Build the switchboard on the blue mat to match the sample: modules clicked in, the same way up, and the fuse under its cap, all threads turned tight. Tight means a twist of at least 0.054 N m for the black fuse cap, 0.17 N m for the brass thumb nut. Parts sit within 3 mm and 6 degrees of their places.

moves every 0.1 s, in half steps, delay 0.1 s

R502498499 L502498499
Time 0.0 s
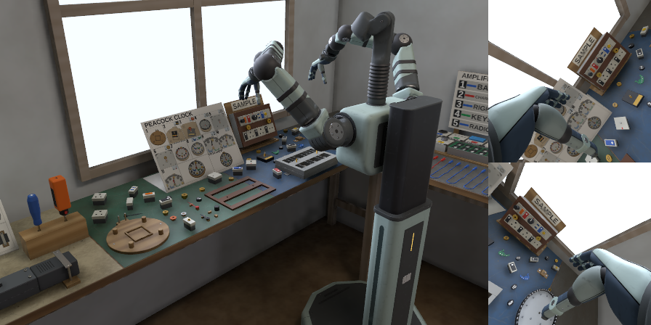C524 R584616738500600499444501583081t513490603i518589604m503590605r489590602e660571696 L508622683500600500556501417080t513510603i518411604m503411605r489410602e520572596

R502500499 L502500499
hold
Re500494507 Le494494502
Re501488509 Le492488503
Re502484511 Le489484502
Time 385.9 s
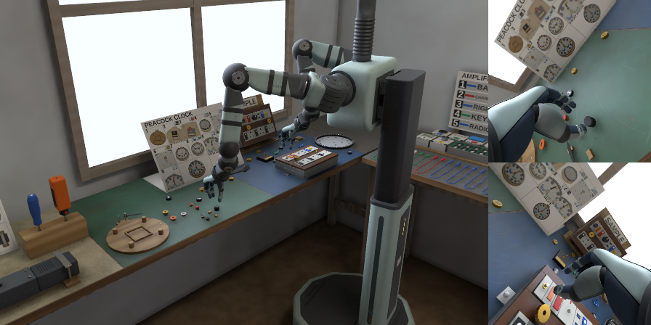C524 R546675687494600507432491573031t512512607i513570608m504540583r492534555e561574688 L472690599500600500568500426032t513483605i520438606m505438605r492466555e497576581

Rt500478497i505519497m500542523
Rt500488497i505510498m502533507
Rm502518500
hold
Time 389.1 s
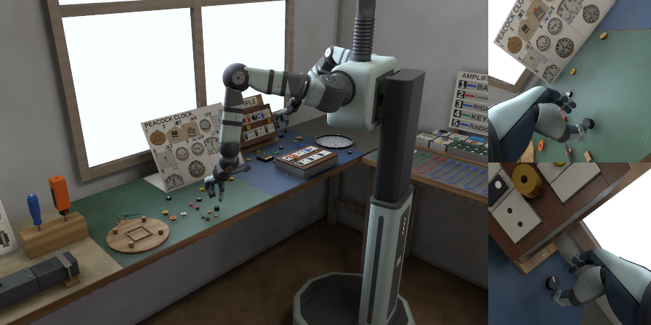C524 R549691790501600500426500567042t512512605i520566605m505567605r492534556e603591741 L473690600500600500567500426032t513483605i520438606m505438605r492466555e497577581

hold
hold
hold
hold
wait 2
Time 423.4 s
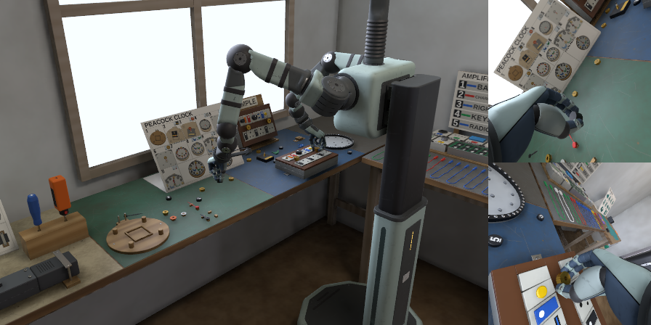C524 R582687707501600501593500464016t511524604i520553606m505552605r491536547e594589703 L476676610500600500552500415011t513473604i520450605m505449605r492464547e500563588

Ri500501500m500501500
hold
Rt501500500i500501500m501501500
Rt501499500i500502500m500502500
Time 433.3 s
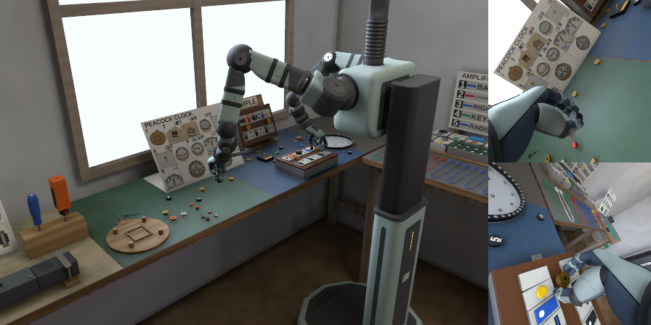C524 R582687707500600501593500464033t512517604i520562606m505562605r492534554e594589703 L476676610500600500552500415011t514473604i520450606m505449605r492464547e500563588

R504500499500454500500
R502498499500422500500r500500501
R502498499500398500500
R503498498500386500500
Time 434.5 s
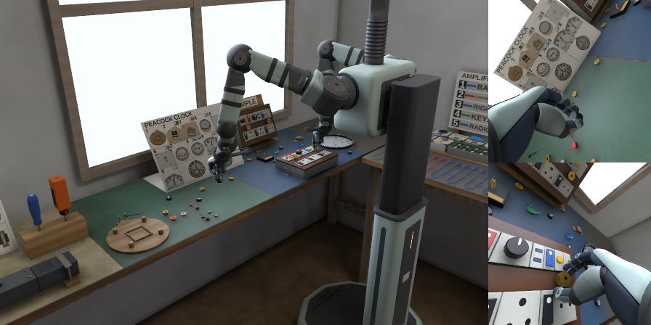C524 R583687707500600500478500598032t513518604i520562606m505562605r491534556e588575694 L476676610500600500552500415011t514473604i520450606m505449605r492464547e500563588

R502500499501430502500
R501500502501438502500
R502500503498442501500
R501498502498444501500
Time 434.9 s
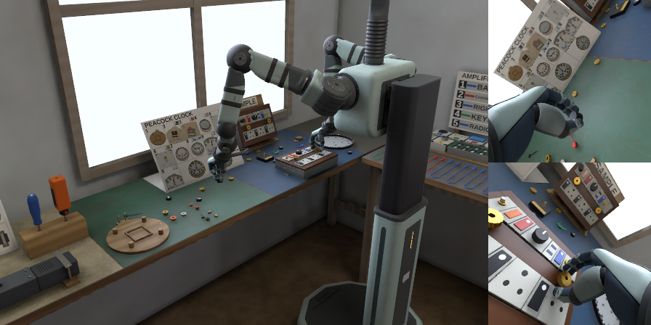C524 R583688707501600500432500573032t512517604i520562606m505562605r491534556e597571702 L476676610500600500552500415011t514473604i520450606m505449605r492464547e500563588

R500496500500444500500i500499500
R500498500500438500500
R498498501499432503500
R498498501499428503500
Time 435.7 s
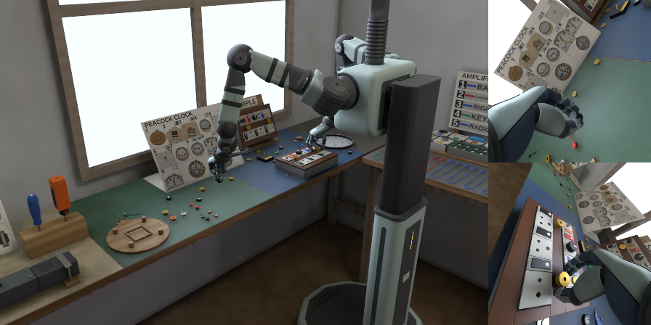C524 R582687707500600500404500472032t512517604i520561606m505562605r491534556e608574711 L476676610500600500552500415011t514473604i520450606m505449605r492464547e500563588

R502500499500382500500
R502498499500382500500
R503500498500382500500
R503500498502384499500
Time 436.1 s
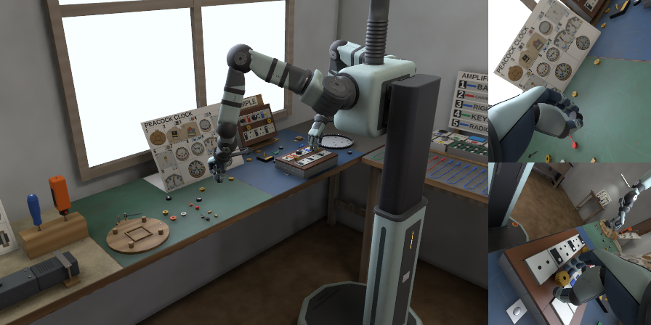C524 R582687708499600500460500408032t512517604i520561606m505562605r491534556e600580707 L476676610500600500552500415011t513473604i520450606m505448605r492464547e500563588

R503500498502392499500
R503500498500404500500i500499500
R503500498500438500500t500504500i500495500m500496500
R503500498500474500500t500505500i500494500m500493500
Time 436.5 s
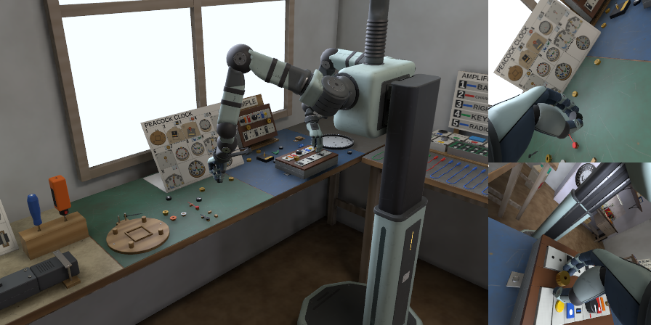C524 R582687707500600500526500404030t512518604i520560606m505561605r491534556e591586700 L475676610500600500552500415011t513473604i520450606m505448605r492464547e500563588

Ri500494500m500496500
Rt500504500i500495500m500495500
Rt500504500m500496500
Rt500502500i500499499
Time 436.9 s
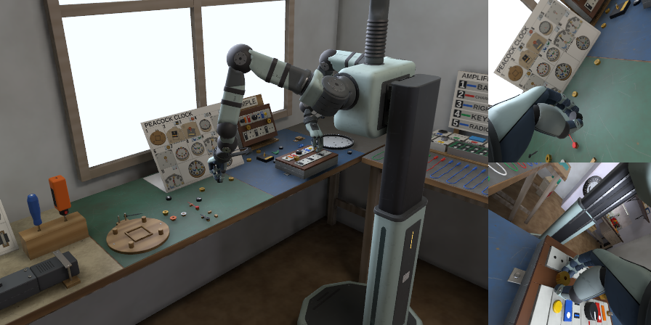C524 R582687707500600500528500404020t512522605i520555606m505554605r491534556e591587699 L476676610500600500552500415011t513473604i520450606m505448605r492464547e500563588

Rt501508498i499494498m500498499r500500499
Rt502519493i498488496m499493496r500500497
R504498499500500500500t504529488i498483494m499488494
Rt504527488i498484494
R503498498500522500500t504519493i498487496m500492497r500500498
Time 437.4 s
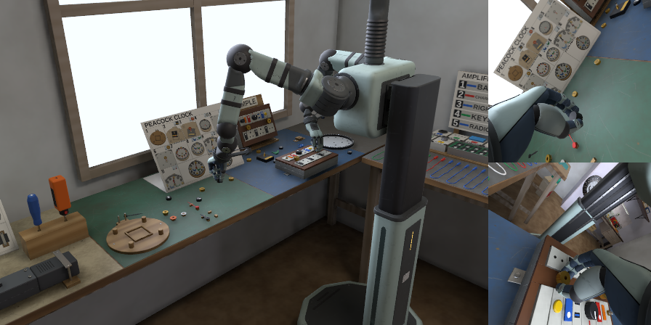C524 R582687707500600500528500404015t511525604i521553605m505552604r491534553e591587699 L476676610500600500552500415011t513473604i520450606m505448605r492464547e500563588

R504498499500554500500t504521492i497486496m500492497r500500498
R504496499500584500500t504519493i497487496m500493497r500500498
R503496501500604500500t504520493r500500498
R503498501500614500500r500500498
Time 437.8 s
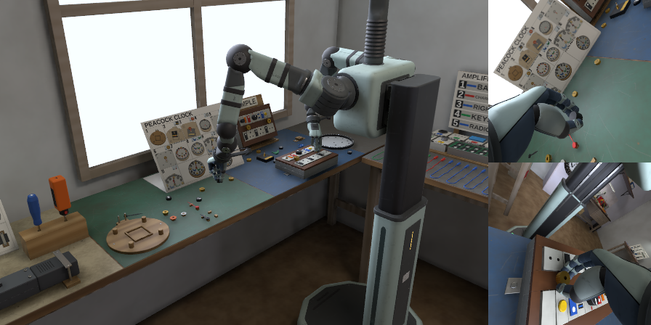C524 R582687707500600500484500401015t511525604i520553606m505552604r492534551e598582706 L476676610500600500552500415011t513473604i520450606m505448605r492464547e500563588

R502498499500618500500t504519494i498488496r500501498
R502496499498618501500t504517494i498489496m500494498r500501498
R503496498498618501500t504517495m500495498 Lt501488497i499506498m499508497
R503498498500618500500t505516495i498490497r500501499
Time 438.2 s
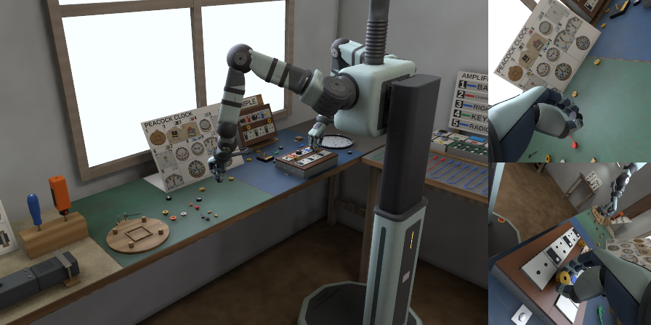C524 R582688707500600500415500448016t511524604i520553606m505552604r491535548e608575711 L476676610500600500552500415011t513473604i520450606m505448605r492464547e500563588

R503498498500618500500t505515495r500501499
R502496496500604500500i498491497m499496498
R502496496500586500500t504516495i498490496r500501499
R502498496500576500500t504518494i498488496m500494498 Lt501489496i499505498m500506497
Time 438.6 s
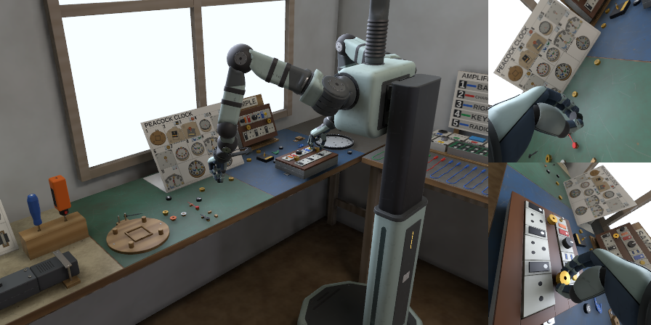C524 R583688707500600500403500525016t512524604i520553606m505553604r491536547e608572711 L476676610500600500552500415011t513473605i520450605m505449605r492464547e500563588

R502498496500570500500t504520493i498487495m500493497
R501498494500564500500t505523492i498486495m500492497 Lm500506498
R501498494500560500500t505522492 Lt501488496
R499498496500558500500 Li499506498m500506497
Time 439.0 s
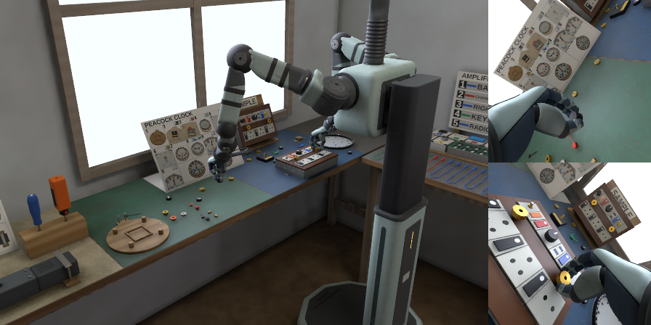C524 R583688707500600499427501568015t512525604i520553606m505553604r491537547e600571704 L476676610500600500552500415011t513473604i520450605m505449605r492464547e500563588

R499498496500560500500t505520493 Lm500507497
R499498496502566499500t505519493i498487495m500493497
R501498497502572499500t505518494i498487496
R501498497502580499500t505517494m500494498
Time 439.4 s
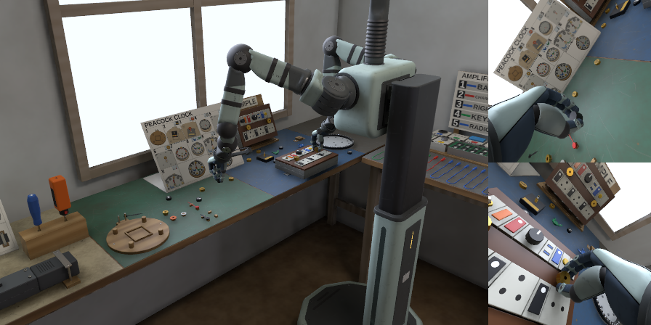C524 R583688707500600499465501594016t512525604i519554606m505553604r491537547e590575696 L476676610500600500552500415011t513473604i520450605m505449605r492464547e500563588

R499498498500596500500
R499498498500612500500i499488496
R499498498500618500500t504516495m500495498
R500498500500618500500t503515495
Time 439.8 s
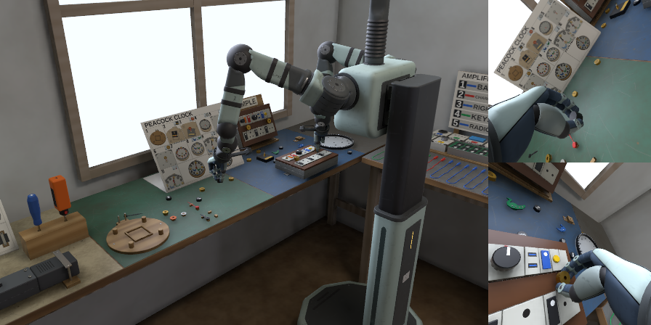C524 R583687707500600500536500593016t513525604i520554606m505552605r491537547e587579693 L476676610500600500552500415011t513473604i520450605m505449605r492464547e500563588

R500498500500620500500t503514495i498489496m500496498
R502498499500620500500t504514496i498490497e509530516
R502498499499618498500
R502498499499616498500t504519494i498488496m500494498e514528524
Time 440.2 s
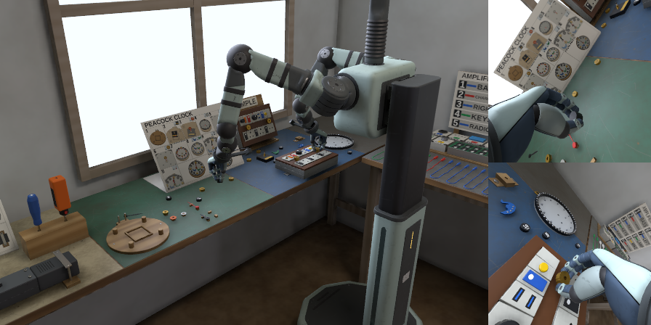C524 R583688707500600500594500533016t512524604i520553606m505552604r491537547e589586697 L476677610500600500552500415011t513473604i520450605m505449605r492464547e500563588

R503498501498606501500t504520493
R503498501500584500500t504521493i498486496m499493498
R503498501500546500500t504520494i498487496
R504498499500516500500t504518494m500494498
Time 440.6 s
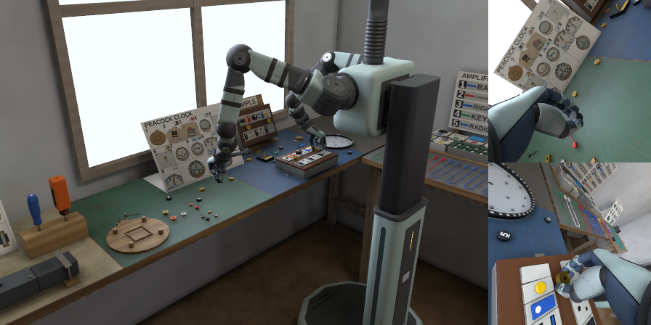C524 R582688707500600500594500467015t512524604i520553606m505552605r491537547e594590703 L476676610500600500552500415011t513473604i520450605m505449605r492464547e500563588

Rt504516495i498489496m500496498
Rt504513497i498491497m500498499
Rt502508498i499494498m500499499
Rt500502500i500499500m500499500
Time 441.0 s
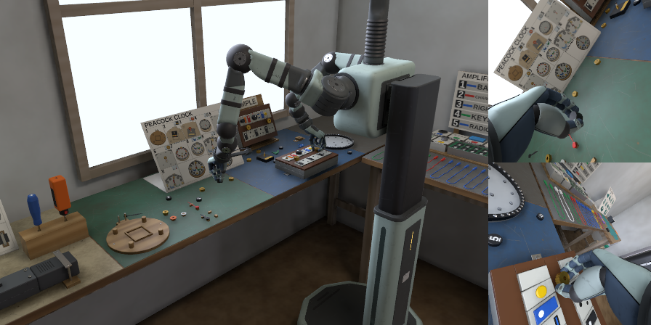C524 R582688706500600500593500464018t512522605i521553606m505552605r491537547e594590703 L476676610500600500552500415011t513473604i520450605m505449605r492464547e500563588

Rt500501500i500501500m500500501
Rt500500499m500501500
Ri500501500 Lt500488496
Rt500500499i500501500m500501500
Rt501497500i500504500m500504500
Rt501493500i500508499m500507500r500499503
Rm500507500r500498505
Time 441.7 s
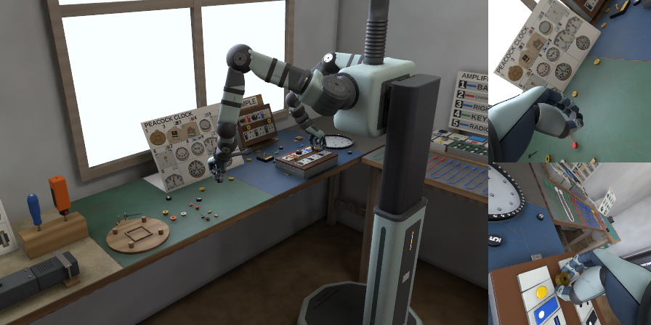C524 R582688707500600500593500464023t512520604i520556606m505555605r491536547e594590703 L476676610500600500552500415011t513473604i520450605m505449605r492464547e500563588

Rt500497500m500505500r500498506
Rt500501500r500499505
Rr500499504
R503498501500490500500i499500500
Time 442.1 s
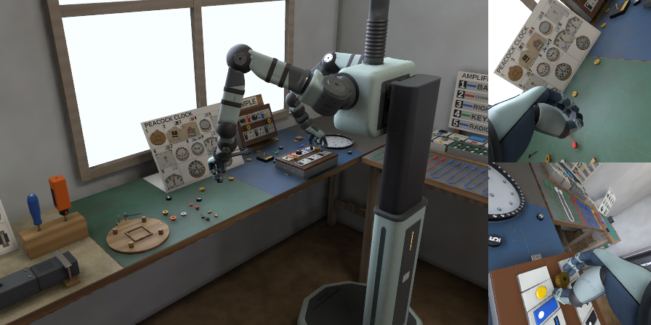C524 R582688707500600500593500464033t512516604i520562605m505561605r492534553e594590703 L476676610500600500552500415011t513473604i520450605m505449605r492464547e500563588

R503498501500462500500
R502500499500432500500
R503500498501406502500
R503498498501390502500e467458452
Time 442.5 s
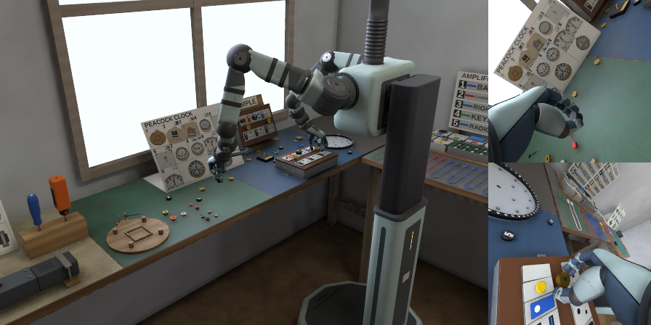C524 R582688707500600500600500498032t513517604i520562605m505561605r492534555e589586698 L476676610500600500552500415011t513473604i520450605m505449605r492464547e500563588

R504498499500384500500
R504498502500384500500
R503500501500384500500e487474475
R503500501501384502500e499486496
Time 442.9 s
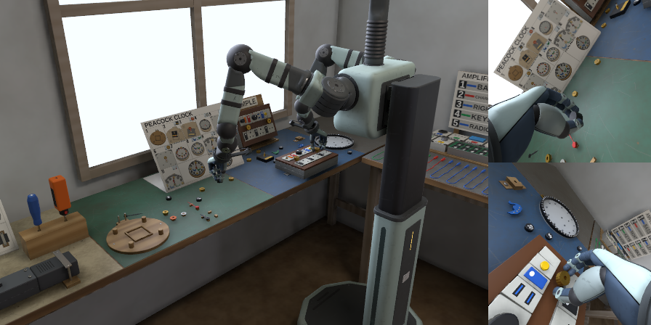C524 R583687707500600500559500581032t512517604i519562605m505562605r492534555e585578689 L476676610500600500552500415011t513473604i520450605m505449605r492464547e500563588

R501500502501382502500
R500498500501388502500
R502498499501404502500
R502498499499418503500
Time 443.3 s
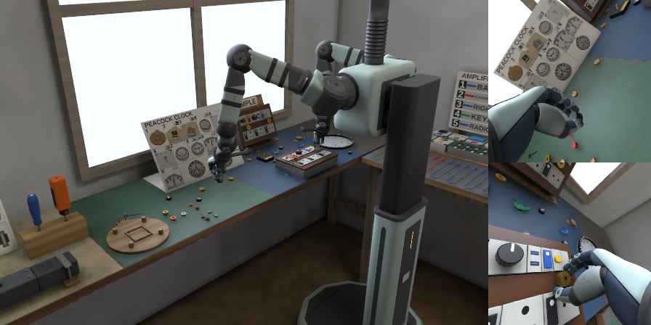C524 R582687707501600500490500599031t513518604i519562605m505562605r492534555e586575690 L476676610500600500552500415011t513473604i520450605m505449605r492464547e500563588

R502500499499426503500
R501500502501434502500
R502500503500440500500
R501498502500442500500
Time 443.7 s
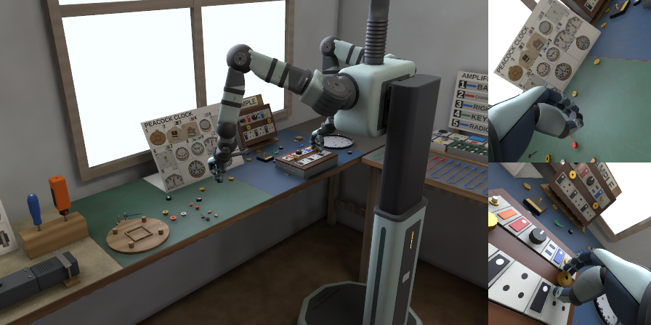C524 R583688707501600500441500581032t513517604i519562605m505561605r492534555e594571699 L476676610500600500552500415011t513473604i520450605m505449605r492464547e500563588

R500498500499442503500
R498498501499438503500
R498498501498432501500e544514540
R498498501498430501500
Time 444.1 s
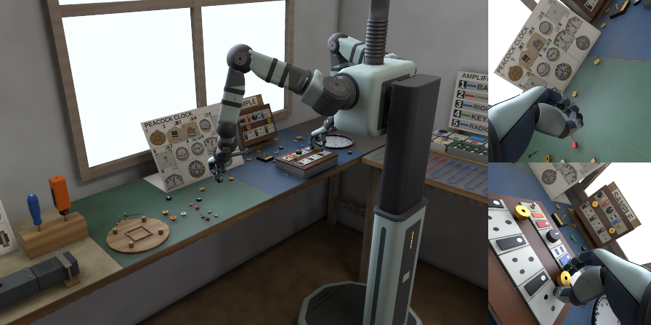C524 R583688707501600501412500548032t513517604i519562605m505561605r492534555e603572707 L476676610500600500552500415011t513473604i520450605m505449605r492464547e500563588

R500500500499418503500
R500500500499398503500
R502500499500384500500
R502500499500382500500
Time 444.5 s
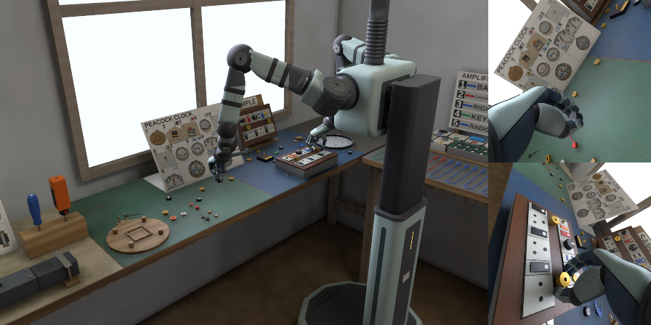C524 R582687707500600500401500484032t513517604i519562605m505561605r492534555e606575710 L476676610500600500552500415011t513473604i520450605m505449605r492464547e500563588

R502500499500382500500
R502500499500382500500
R503500498500384500500
R503500498500384500500
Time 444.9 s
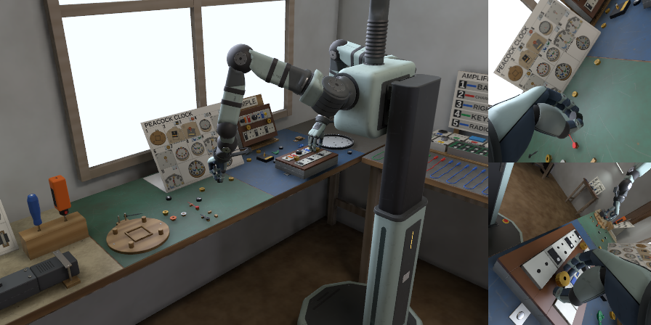C524 R582688707500600500449500414032t513517604i519562605m505561605r492534555e599581706 L476676610500600500552500415011t513473604i520450605m505449605r492464547e500563588

R503500498500390500500
R503500498500402500500
R503498498500434500500t500503500i500497500m500497500
R504498499500470500500t500504500i500494500m500496500
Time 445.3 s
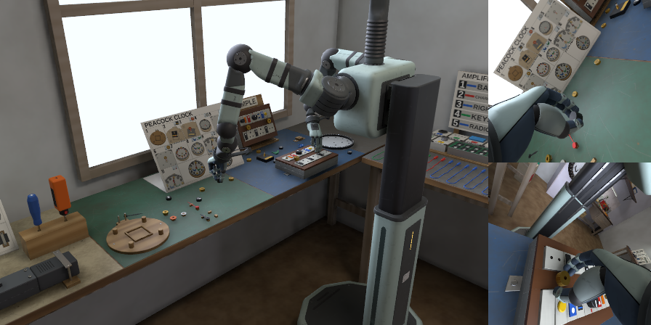C524 R582688707499600500522500403032t513517604i519562605m505561605r492534555e591587699 L476676610500600500552500415011t513473604i520450605m505449605r492464547e500563588

Rt500504500i500491500m500496500
Rt500504500i500496500m500496500
Rt500503500i500496500m500496500
Rt500503500i501500500m500496500
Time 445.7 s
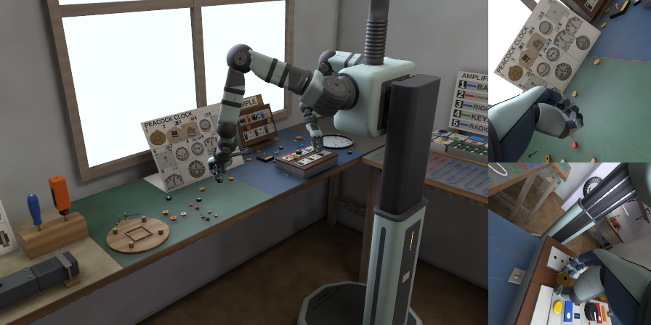C524 R582687707500600500529500404021t513522604i520555605m505556605r492534555e590587699 L476676610500600500552500415011t513473604i520450605m505449605r492464547e500563588

Rt500501500i500499500m501500500
Rt501509497i499495498m500497498r500500499
Rt502517495i499491497m500493497r500500497
Rt502521493i499489497m499491496
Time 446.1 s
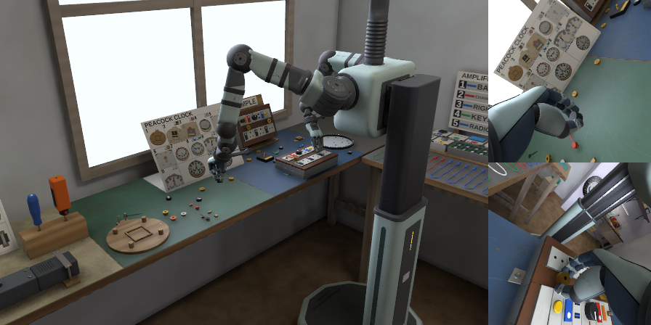C524 R582688707500600500529500404017t513524604i520554605m505554604r492534554e590587699 L476676610500600500552500415011t513473604i520450605m505449605r492464547e500563588

R502498499500520500500
R502498499500550500500t502520493i498488497m499490497r500500498
R503498498500580500500t502521492i498488496m500490496r500500498
R503498498500602500500t503522492i497487496r500500498
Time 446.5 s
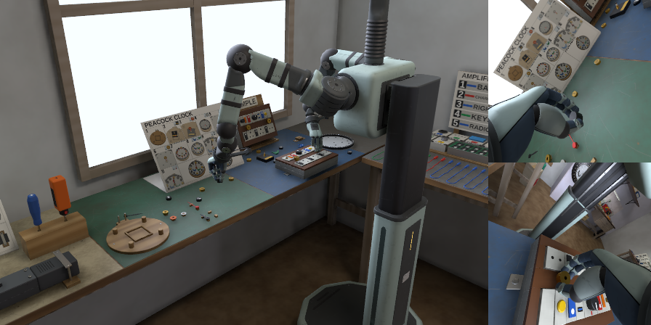C524 R582688707500600500495500400015t512525604i521553605m504552604r492534551e595585703 L476676610500600500552500415011t513473604i520450605m505449605r492464547e500563588

R502498499500614500500r500500498
R502498499498618501500i497488496r500501498
R502498499498616501500m500491497r500501498e536472521
R502498499500616500500t504522492i498489496m500492497
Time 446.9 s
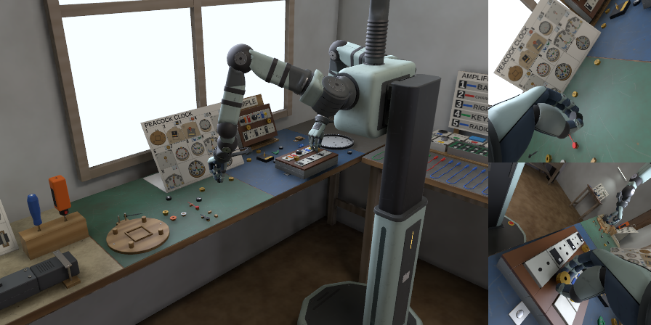C524 R582688707500600500415500447015t512525604i520553605m505552605r492535548e604577709 L476676610500600500552500415011t513473604i520450605m505449605r492464547e500563588

R502498499500616500500t504520493i498490496m500493497r500501499
R502498499500616500500t504518494r500501499
R502498499500606500500t504517495i498492497m500494498
R502498499500588500500t504516495r500501499
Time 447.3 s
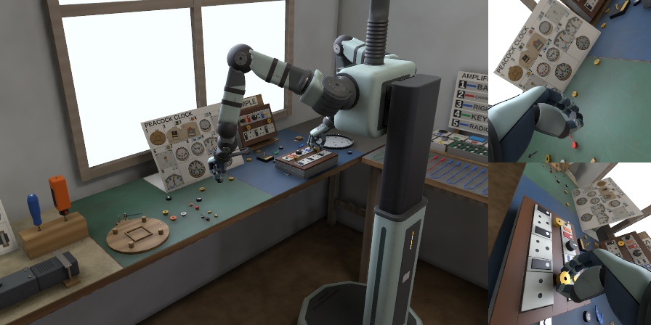C524 R582688707500600500401500517015t512525604i521553605m505553605r492535547e607573710 L476676610500600500552500415011t513473604i520450605m505449605r492464547e500563588

R501498497500576500500i498491497
R501500497502570499500
R502500496502562499500t504517494m500493497
R502500496500558500500
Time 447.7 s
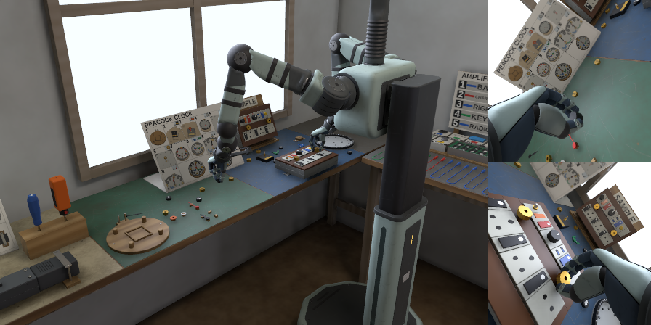C524 R583688707500600500423500564015t512525604i521553605m505553605r491536547e599571703 L476676610500600500552500415011t513473604i520450605m505449605r492464547e500563588

R501500497500556500500t505518494i498489497m500492497
R501500497499558498500t506520493i497488496m500490496
R501500497499568498500
R501500497502574499500t506519493m500491496
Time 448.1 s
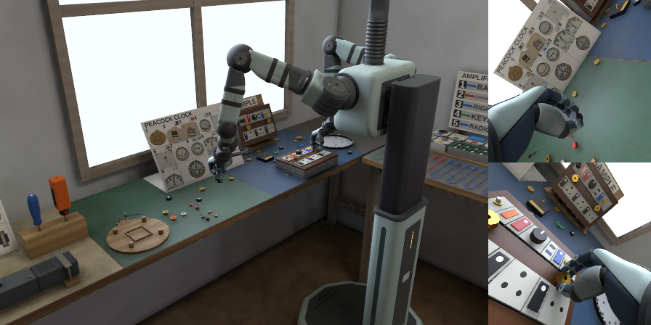C524 R583688707500600499458501591015t512526604i520553605m505553605r491536547e591573696 L476676610500600500552500415011t513473604i520450605m505449605r492464547e500563588

R501500497502582499500t505517494i498488496
R502500499502598499500i498489496m500492497
R502500499499612498500
R502500499499618498500m500493497
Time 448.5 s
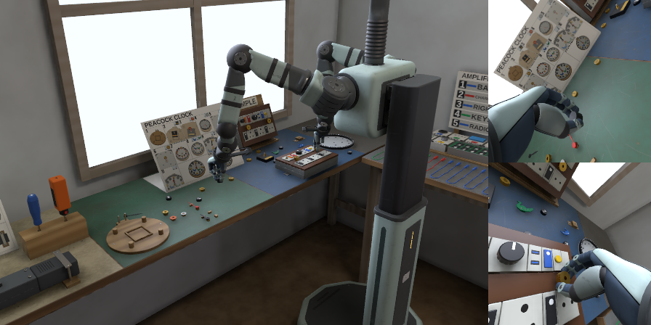C524 R583688707499600500526500597015t513525604i520553605m505553605r491536547e586577691 L476676610500600500552500415011t513473604i520450605m505449605r492464547e500563588

R502500499499618498500
R502500499499618498500
R502500499499620498500
R502498499499620498500t503519493i498488496
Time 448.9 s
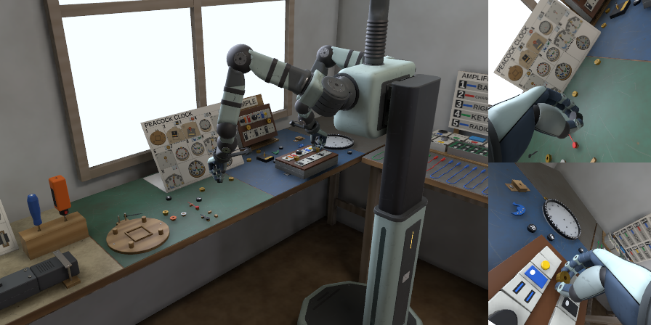C524 R582688707500600500590500543016t514525604i520553605m505553604r491536547e588583695 L476676610500600500552500415011t513473604i520450605m505449605r492464547e500563588

R504498499498616501500e522532528
R504500499498606501500
R504498499497584499500
R504498499499546498500
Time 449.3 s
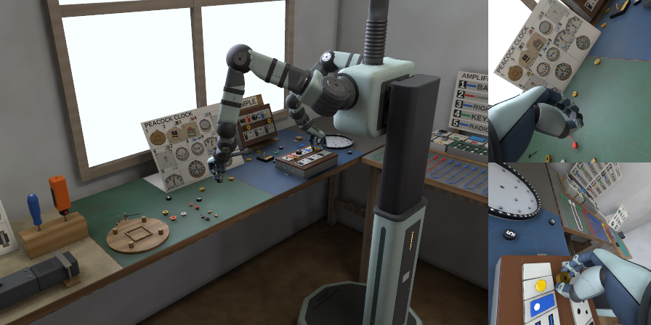C524 R582688707500600500594500466015t513525604i521553605m505553604r491536547e593589702 L476676610500600500552500415011t513473604i520450605m505449605r492464547e500563588

R504498499500516500500
hold
hold
Rt503513497i498493498m500496499
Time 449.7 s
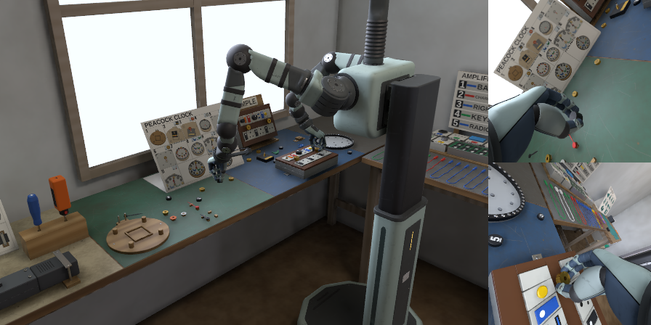C524 R582688707500600500593500464018t512523605i521553606m505553605r491536547e594590703 L476676610500600500552500415011t513473604i520450605m505449605r492464547e500563588

Rt501503500i499498500m500499500
Rt500499500i500501500m500501500
Lt499488496i498507497
Rt500500499i500501499m500501499
Ri500501500m500501500
Rt500497500i500504500m500504500
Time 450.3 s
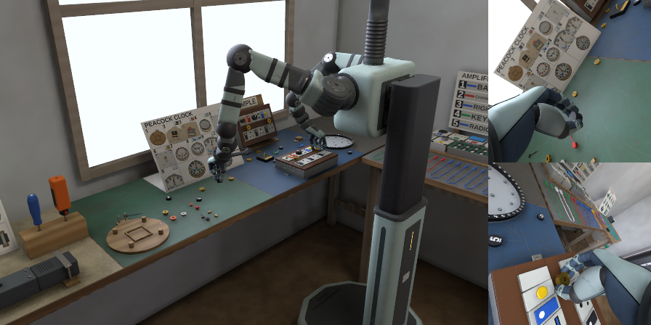C524 R582688707500600500593500464020t512522604i521554605m505555604r491536547e594590703 L476676610500600500552500415011t512473604i519451605m505449605r492464547e500563588

R503500498t501494500i500507500m500508500r500499503
Rm500506500r500499504
Rt500497500i499504500r500499504 Lt502487496i500506498
R503498501500490500500m500501501r500499505
